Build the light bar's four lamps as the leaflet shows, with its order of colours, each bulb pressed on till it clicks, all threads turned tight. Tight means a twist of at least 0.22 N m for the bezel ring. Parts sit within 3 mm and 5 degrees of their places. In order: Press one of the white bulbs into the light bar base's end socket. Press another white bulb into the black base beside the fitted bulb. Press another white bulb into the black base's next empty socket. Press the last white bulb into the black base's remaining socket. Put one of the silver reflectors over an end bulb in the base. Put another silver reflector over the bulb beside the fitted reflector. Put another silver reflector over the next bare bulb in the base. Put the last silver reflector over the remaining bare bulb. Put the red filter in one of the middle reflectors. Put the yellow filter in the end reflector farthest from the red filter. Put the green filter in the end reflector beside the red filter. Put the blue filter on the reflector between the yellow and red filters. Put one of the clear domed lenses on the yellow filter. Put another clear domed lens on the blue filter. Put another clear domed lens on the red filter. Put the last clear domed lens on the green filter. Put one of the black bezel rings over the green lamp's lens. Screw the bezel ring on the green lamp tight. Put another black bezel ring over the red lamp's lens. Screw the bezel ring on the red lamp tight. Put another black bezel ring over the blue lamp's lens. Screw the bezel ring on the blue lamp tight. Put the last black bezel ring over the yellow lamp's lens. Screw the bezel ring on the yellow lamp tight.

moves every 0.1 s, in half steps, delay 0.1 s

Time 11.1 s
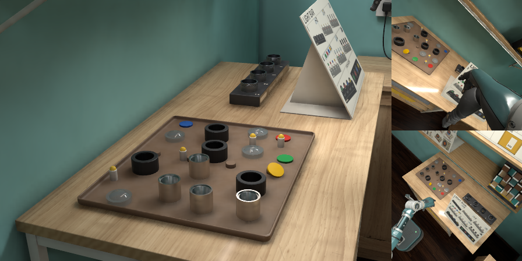C523 R613554537500600499407500537072t515488623i515606624m506544575r490540566l479539560e716490536

R494534499501506502500e483504508
R498524497503504500500
R499512496
R499504496500502500500
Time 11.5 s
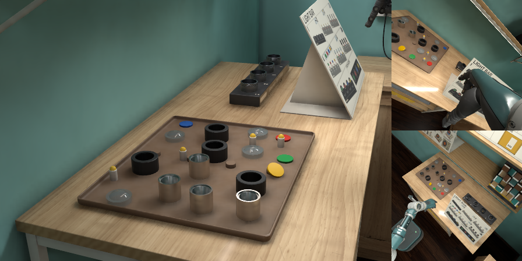C523 R612561537500600500409500541072t515488623i515606624m506544575r490540566l479539560e714490538

hold
hold
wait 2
R502496496
hold
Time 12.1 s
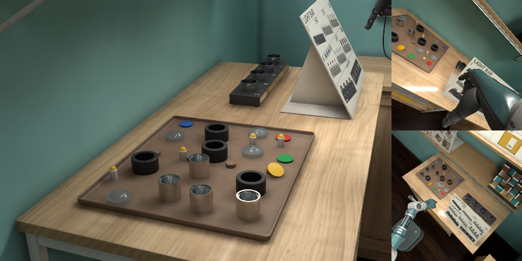C523 R612561537500600500409500542072t515488623i515606624m506544575r490540566l479539560e714490538

R501498494
hold
hold
hold
B500499502
